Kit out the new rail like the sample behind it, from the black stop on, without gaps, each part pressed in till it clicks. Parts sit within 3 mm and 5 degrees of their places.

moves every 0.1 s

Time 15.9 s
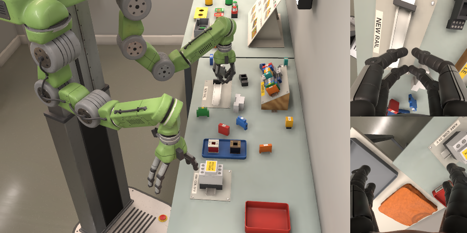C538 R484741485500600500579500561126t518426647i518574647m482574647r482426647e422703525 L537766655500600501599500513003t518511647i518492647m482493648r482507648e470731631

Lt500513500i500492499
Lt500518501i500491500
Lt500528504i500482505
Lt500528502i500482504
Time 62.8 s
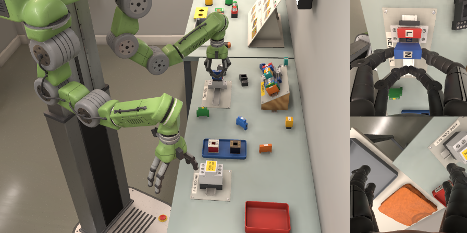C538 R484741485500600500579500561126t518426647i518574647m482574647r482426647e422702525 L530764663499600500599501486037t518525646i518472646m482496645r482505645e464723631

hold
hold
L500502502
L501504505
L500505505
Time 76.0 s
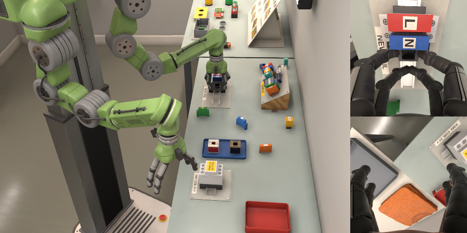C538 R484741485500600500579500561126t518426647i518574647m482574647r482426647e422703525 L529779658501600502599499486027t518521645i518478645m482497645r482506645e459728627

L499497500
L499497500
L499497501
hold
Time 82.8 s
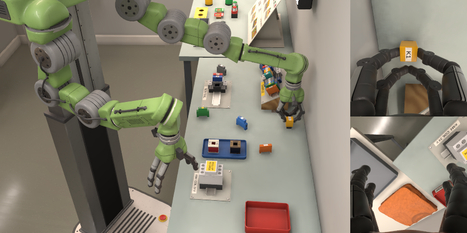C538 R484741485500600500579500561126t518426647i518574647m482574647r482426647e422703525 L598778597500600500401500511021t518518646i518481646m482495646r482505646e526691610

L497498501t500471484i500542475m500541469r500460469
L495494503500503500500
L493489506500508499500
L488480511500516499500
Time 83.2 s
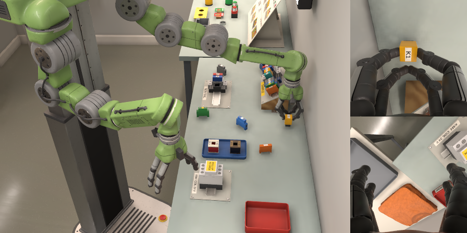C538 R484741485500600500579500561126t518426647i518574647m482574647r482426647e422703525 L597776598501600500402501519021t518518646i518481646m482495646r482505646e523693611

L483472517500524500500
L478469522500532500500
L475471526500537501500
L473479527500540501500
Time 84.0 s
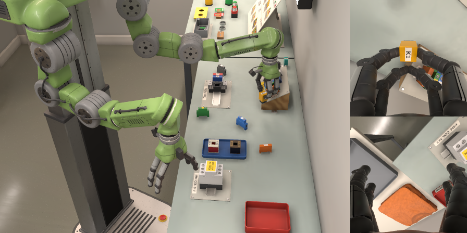C538 R484741485500600500579500561126t518426647i518574647m482574647r482426647e422703525 L577762618501600500469501595021t518518646i518481646m482495646r482505646e501707622

L470500525500541501500e476518510
Re501500499 L469500524500541500500e476519509
L468500524500541500500
L467500524500541501500
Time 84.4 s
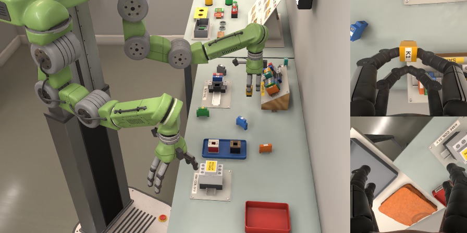C538 R484741485500600500579500561126t518426647i518574647m482574647r482426647e422703525 L564762629501600499527501596021t518518646i518481646m482495646r482505646e490714626

L467501524501541501500
L466502525501540501500
L465503526501540501500
L464504526500541501500
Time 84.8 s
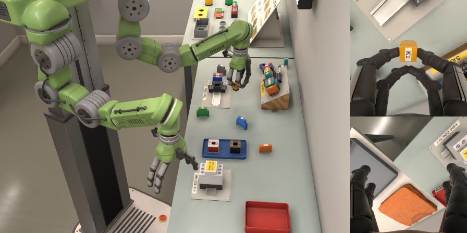C538 R484741485500600500579500561126t518426647i518574647m482574647r482426647e422703525 L551763639500600500576500565021t518518646i518481646m482495646r482505646e478720628

L463504527500541500500
L463504527500541500500
L464504527501539501500e474505500
L468503525501535501500
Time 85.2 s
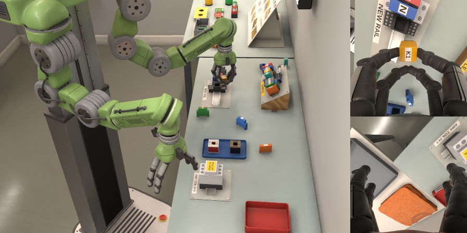C538 R484741485500600500579500561126t518426647i518574647m482574647r482426647e422703525 L536765651500600500599500513021t518518646i518481646m482495646r482505646e467724629

L473502521501529500500
L481502514501520500500
L489501508500512501500
L495500504500506501500
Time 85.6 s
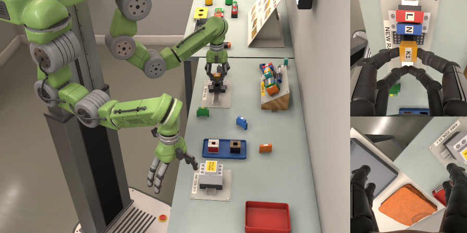C538 R484741485500600500579500561126t518426647i518574647m482574647r482426647e422703525 L529766656500600500599500487021t518518646i518481646m482495646r482505646e461726628

L497500502
L498499501
hold
L499499500
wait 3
L500499500
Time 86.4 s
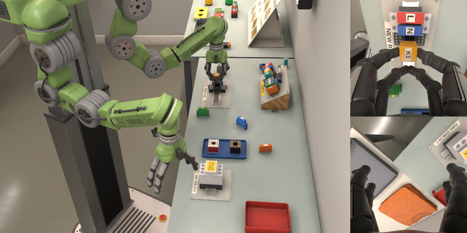C538 R484741485500600500579500561126t518426647i518574647m482574647r482426647e422703525 L529766657499600500599501487021t518518646i518481646m482495646r482505646e461726628

L500500500
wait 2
L499499500
hold
L499500501500501500500
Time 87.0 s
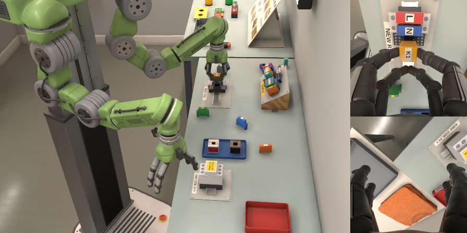C538 R484741485500600500579500561126t518426647i518574647m482574647r482426647e422703525 L529766657499600500599501487021t518518646i518481646m482495646r482505646e461726629

L500502504
L500504505
L500505504
L499505502
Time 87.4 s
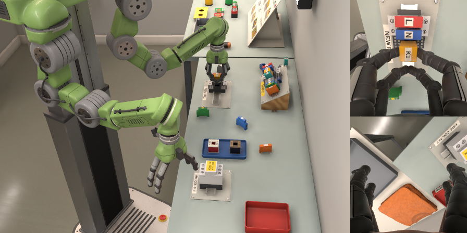C538 R484741485500600500579500561126t518426647i518574647m482574647r482426647e422703525 L530767658499600500599501486021t518518646i518481646m482495646r482505646e462727629

L499505501
L499505500
L499506500
L499506500
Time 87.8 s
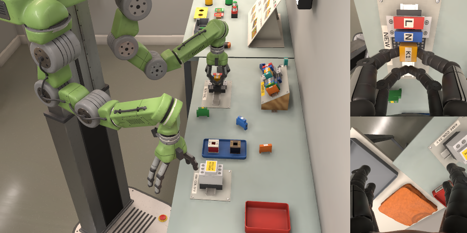C538 R484741485500600500579500561126t518426647i518574647m482574647r482426647e422703525 L530770658499600500599501486021t518517645i518480646m482495646r482505646e462728629

L498507500
L498507499
hold
L498503500
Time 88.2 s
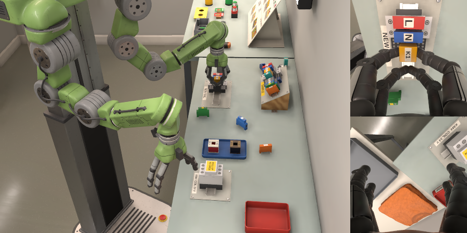C538 R484741485500600500579500561126t518426647i518574647m482574647r482426647e422703525 L530771658500600501599500486021t518517645i518480646m482495646r482505646e461729629

L499500501
L499499501
hold
hold
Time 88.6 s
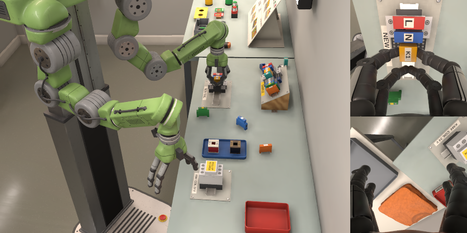C538 R484741485500600500579500561126t518426647i518574647m482574647r482426647e422703525 L530771658499600500599501486021t518517645i518480646m482495646r482505646e462729629

hold
Lt500510500i500501499
Lt500519500i500489500
Lt500520500
Lt500521499i500487501
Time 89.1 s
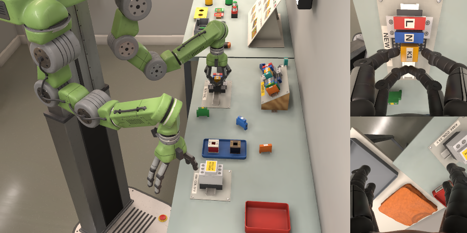C538 R484741485500600500579500561126t518426647i518574647m482574647r482426647e422703525 L529771658499600500599501486042t518533645i518474646m482495646r482505646e462729629

Lt500510500i500486500
Lt500502501i500488500m500540469
Li500492500
Lt500497501i500497500
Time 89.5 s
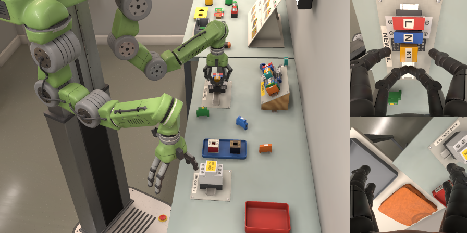C538 R484741485500600500579500561126t518426647i518574647m482574647r482426647e422703525 L530771658499600500599501486064t518541646i518461646m482495646r482505646e462729629

hold
hold
L499493500
L499487500
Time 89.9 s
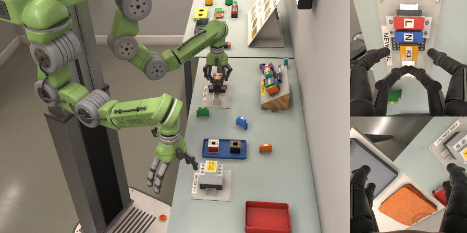C538 R484741485500600500579500561126t518426647i518574647m482574647r482426647e422703525 L530769658500600500599500486063t518539646i518460646m482495646r482505646e462728629

L499484503
L499486506
L500490513
L501494518500500499500
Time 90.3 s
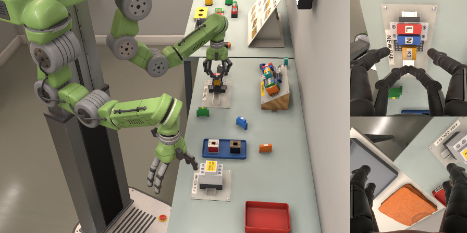C538 R484741485500600500579500561126t518426647i518574647m482574647r482426647e422703525 L530764662500600500599500486063t518539646i518460646m482495646r482505646e463726630

L501498519
L501501516
L500506509
L499508503
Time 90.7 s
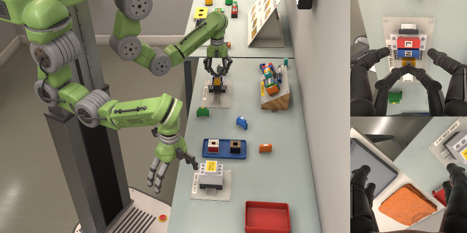C538 R484741485500600500579500561126t518426647i518574647m482574647r482426647e422703525 L531766667500600500599500486063t518539646i518460646m482496646r482505646e466726632

L498510500
L497511499m500540469
L497515499
L498516500
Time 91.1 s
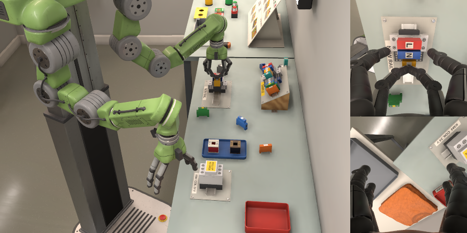C538 R483741484500600500579500561126t518426647i518574647m482574647r482426647e422703525 L530768667501600500599499486063t518539646i518460646m482496645r482505645e465728632

L498514499
hold
hold
L498509500
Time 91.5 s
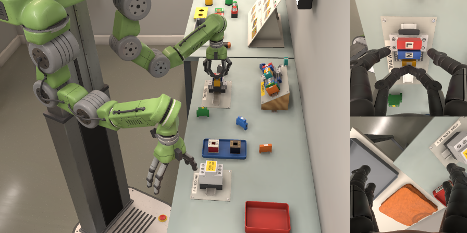C538 R483741484500600500579500561126t518426647i518574647m482574647r482426647e422703525 L530768667502600500599498486063t518539646i518460646m482496645r482505645e465728632

L499503500500499501500
L503494502500495501500
L510487505500491501500
L522486510498483500500
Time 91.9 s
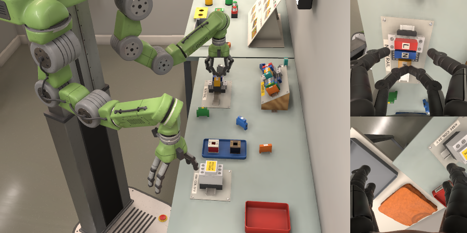C538 R484741485500600500579500561126t518426647i518574647m482574647r482426647e423703525 L534765669500600499600500495063t518539646i518460646m482496646r482504646e468725633

L531491515496474500500
L541495522495466499500
L549498526495460498500
L553498529495457496500
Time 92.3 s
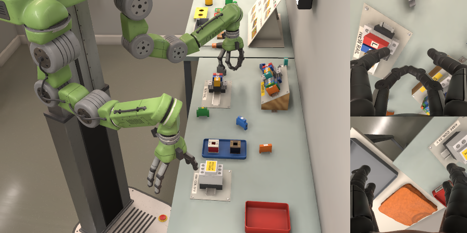C538 R484741485500600500579500561126t518426647i518574647m482574647r482426647e422703525 L552764678503600491590501545063t518539646i518460646m482496646r482504646e483718643

L553498530495456495500
L551497530496456494500
L550497530497456493500
L549501530498456493500
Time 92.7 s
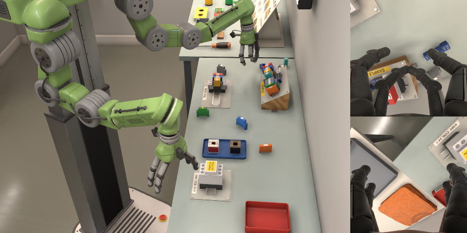C538 R484741485500600500579500561126t518426647i518574647m482574647r482426647e422703525 L574763690516598491546501589063t518539646i518460646m482496646r482504646e498709654

L547506529498457493500
L541512526500462493500
L534516522501468493500
L523515515501477495500
